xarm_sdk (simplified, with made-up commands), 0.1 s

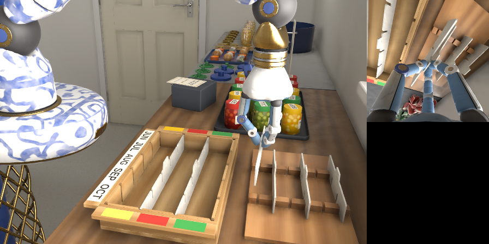R 609 -25 116, 1 0 -100, 100 -4 1, 0, tips 0 -9 146, 6 4 146, -6 4 146. Base. Camera 611 -691 427, -22 89 -39, 97 24 0
arm.set_servo_cartesian([608.5, -25.4, 116.3, 179.5, 0.1, 87.8])
arm.set_gripper_position(0)
arm.move_thumb(0.0, -9.4, 146.4)
arm.move_index(5.6, 4.4, 146.3)
arm.move_middle(-6.0, 4.5, 146.0)
base.move(0.0, 0.0, 0.0)

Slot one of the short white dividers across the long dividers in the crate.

arm.set_servo_cartesian([602.8, -30.9, 131.1, 179.5, 0.1, 81.3])
arm.move_thumb(0.0, 3.4, 139.8)
arm.move_index(-7.4, -6.6, 136.3)
arm.move_middle(6.9, -6.5, 137.0)
base.move(0.0, -0.1, 0.0)
